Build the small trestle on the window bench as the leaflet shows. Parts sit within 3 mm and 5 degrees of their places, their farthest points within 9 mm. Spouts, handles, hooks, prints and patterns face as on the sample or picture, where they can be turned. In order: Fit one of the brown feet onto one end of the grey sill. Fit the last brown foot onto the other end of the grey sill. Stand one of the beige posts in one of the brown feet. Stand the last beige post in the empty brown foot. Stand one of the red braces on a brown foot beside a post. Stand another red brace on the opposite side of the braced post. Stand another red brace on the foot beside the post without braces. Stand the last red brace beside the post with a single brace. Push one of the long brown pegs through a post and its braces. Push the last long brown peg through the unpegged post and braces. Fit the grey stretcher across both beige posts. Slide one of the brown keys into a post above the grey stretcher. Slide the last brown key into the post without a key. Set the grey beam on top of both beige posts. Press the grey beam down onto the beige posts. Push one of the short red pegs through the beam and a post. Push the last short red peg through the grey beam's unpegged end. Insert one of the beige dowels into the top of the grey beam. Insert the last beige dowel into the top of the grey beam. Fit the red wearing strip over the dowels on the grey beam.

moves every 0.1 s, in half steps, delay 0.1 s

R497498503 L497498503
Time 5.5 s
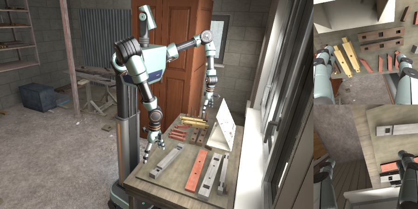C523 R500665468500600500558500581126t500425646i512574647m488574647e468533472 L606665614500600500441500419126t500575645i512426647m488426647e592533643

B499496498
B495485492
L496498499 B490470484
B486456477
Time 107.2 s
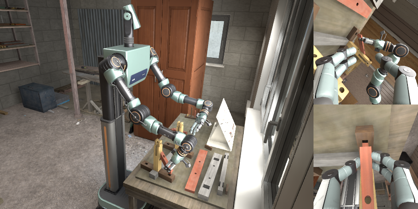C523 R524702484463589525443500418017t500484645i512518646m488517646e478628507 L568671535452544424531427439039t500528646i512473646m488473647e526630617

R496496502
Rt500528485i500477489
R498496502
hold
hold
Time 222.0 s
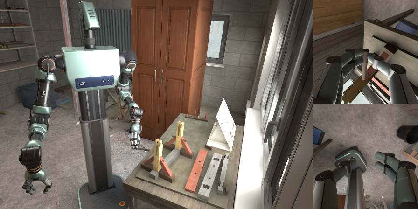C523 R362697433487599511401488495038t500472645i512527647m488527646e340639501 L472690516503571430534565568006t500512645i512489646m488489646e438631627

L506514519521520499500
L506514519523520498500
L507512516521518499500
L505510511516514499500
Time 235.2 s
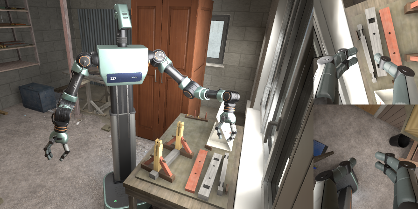C523 R373671463479595479402479504038t500472645i512527647m488527646e358637547 L600655493491595469427515566034t500526645i512475647m488475647e563614578

hold
hold
hold
hold
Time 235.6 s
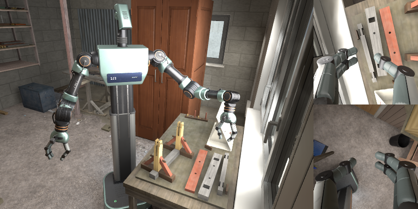C523 R374670464478595479402479504038t500472645i512527647m488527646e358637547 L602656494491594468426515566034t500526645i512475647m488475647e564614578

hold
hold
R499502502 L499502504
R500512503e503516500 L500512503e500514497
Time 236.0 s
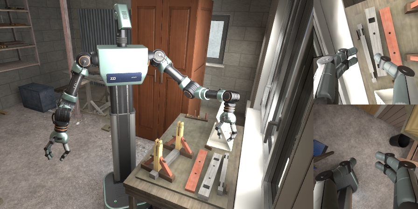C523 R374671463479595479402479504038t500472645i512527647m488527646e358637547 L601656494491594468426515566034t500526645i512475647m488475647e564614578

R499526504e502530497 L500526503e499528494
R498538503e502540497 L499536502e498540496
R497546500e503544500 L497544500e498542496
R499552502e506546502 L497550500e497546498
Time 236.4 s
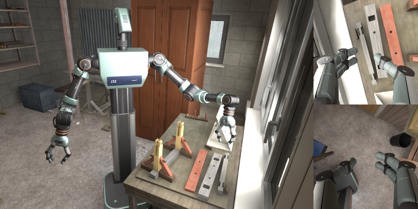C523 R374679464479595479402479504038t500472645i512527647m488527646e359645548 L602664494491594468426515566034t500526645i512475647m488475647e563621578

R499546502e504544501 L498546503e497544498
R499538502e502540497 L499538504e500540497
R499538502e502540497 L499536502e498540496
R499540502e504542498 L499540502e498542496
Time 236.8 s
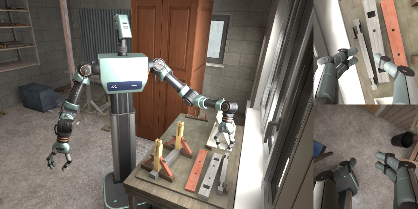C523 R374689464479595479402479504038t500472645i512527647m488527646e359654548 L602674494491594468426515566034t500526645i512475647m488475647e563631578

R499536502e502540497 L499536502e498540496
R499538502e502540497 L499536502e500540497
R499540502e501542498 L499538502e498542496
R499540502e501542498 L498538503e498542496
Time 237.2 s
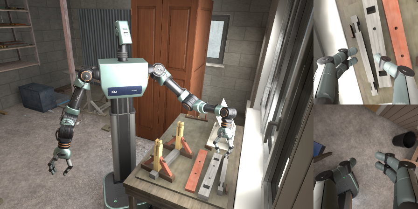C523 R374698464479595479402479504038t500472645i512527647m488527646e359663548 L602683494491594468426515566034t500526645i512475647m488475647e563640578

R499540502e503542500 L498540503e498540496
R499538502e502540497 L499536502e498540496
R499540502e501542498 L499540502e498542496
R499536502e502540497 L499536502e500540497
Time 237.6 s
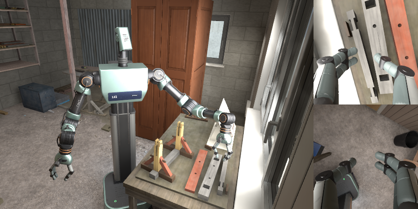C523 R374707464479595479402479504038t500472645i512527647m488527646e359672548 L602691494491594468426515566034t500526645i512475647m488475647e563649578

R499536502e501540498 L499536502e500540497
R499532502e501540496 L499530502e501538496
R499520502e499532494 L499518502e501530496
R499508502 L498506503
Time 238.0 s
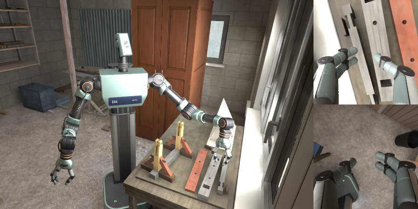C523 R374713464479595479402479504038t500472645i512527647m488527646e359680547 L602698494491594468426515566034t500526645i512475647m488475647e564657578

L498500503
hold
hold
hold
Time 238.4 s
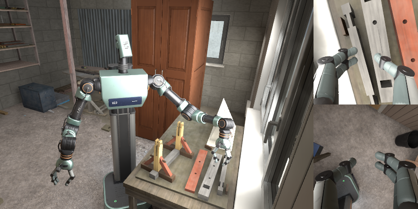C523 R374713464479595479402479504038t500472645i512527647m488527646e359680547 L602698494491594468426515566034t500526645i512475647m488475647e564657578

L506502505500494503500
L514504511504488505500
L524504518504480508500
L530506523506474509500
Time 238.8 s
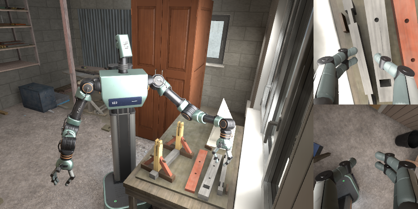C523 R374714463479595479402479504038t500472645i512527647m488527646e359680547 L605700496490595469421511560034t500526645i512475647m488475647e565656578

L534508525506472512500
L530508523506474512500
L524508518504478508500
L518504513504484505500
